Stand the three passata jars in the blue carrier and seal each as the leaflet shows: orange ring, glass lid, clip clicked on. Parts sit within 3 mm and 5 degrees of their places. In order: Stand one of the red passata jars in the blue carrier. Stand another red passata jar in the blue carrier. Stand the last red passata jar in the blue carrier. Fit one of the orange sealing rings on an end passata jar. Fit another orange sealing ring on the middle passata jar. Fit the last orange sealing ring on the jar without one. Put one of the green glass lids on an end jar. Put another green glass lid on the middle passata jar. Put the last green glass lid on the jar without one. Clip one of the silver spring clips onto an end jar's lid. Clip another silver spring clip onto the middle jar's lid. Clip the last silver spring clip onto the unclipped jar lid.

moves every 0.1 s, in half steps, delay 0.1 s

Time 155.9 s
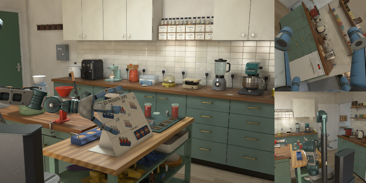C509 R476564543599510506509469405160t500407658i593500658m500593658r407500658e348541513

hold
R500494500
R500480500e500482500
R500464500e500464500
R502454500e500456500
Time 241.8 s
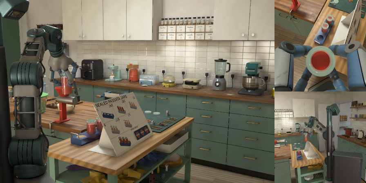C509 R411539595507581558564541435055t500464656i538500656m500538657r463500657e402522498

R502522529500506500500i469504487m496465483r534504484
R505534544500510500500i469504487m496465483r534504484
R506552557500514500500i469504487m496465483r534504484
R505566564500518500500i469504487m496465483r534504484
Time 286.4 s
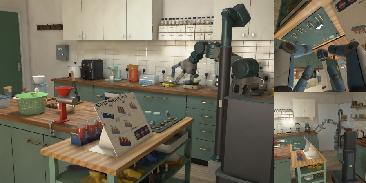C509 R562548682458574553421442520056t500462658i538500658m500538658r463500657e629523593

B542501527
R502500500 B539501524
B536501522
B533501521
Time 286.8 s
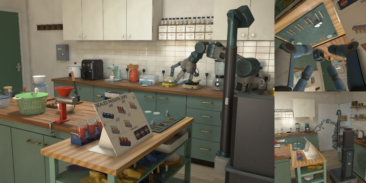C509 R561548690454574549420442512056t500462658i538500658m500538658r463500657e637523607

B530501518
R500498500 B527500515
B523500512
B519500512
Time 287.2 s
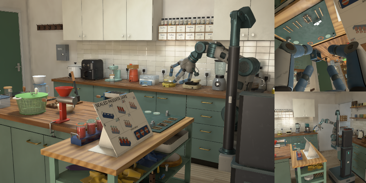C509 R560548696450574545419442507056t500462658i538500658m500538658r463500657e641523619

B516500511
B512500509
B509500507
B505500505
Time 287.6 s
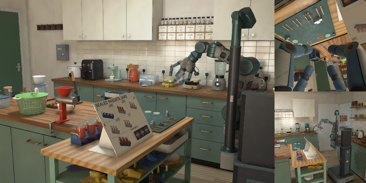C509 R560548699449574544419442504056t500462658i538500658m500538658r463500657e644523625

B502500503
B505500503
B511500505
B518500507
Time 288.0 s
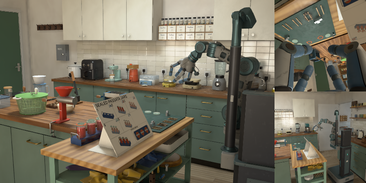C509 R560548700449574543419442503056t500462658i538500658m500538658r463500657e645523627

B526500507
B533500508
B539500510
B545500513
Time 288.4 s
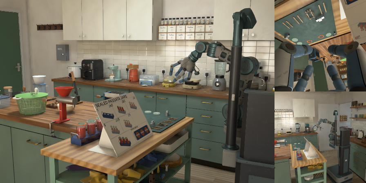C509 R562548708448574542419442501056t500462658i538500658m500538658r463500657e648523636

B550501515
B555501518
B560501518
B564501519
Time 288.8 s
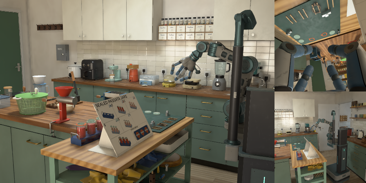C509 R565548723445574539419442497056t500462658i538500658m500538658r463500657e655523656

B566501521
B568501522
B570501522
B570501523
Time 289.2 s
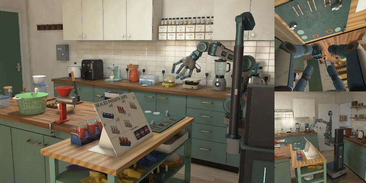C509 R569548744443574536419442492056t500462658i538500658m500538658r463500657e663523682

B569501523
B568501522
B567501522
B564501521
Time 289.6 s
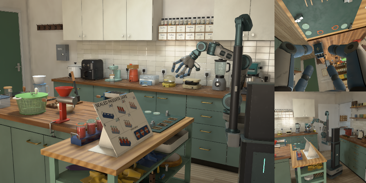C509 R572548766441574532420442486056t500462658i538500658m500538658r463500657e669523711

B560501520
B556501518
B552501516
B546501514
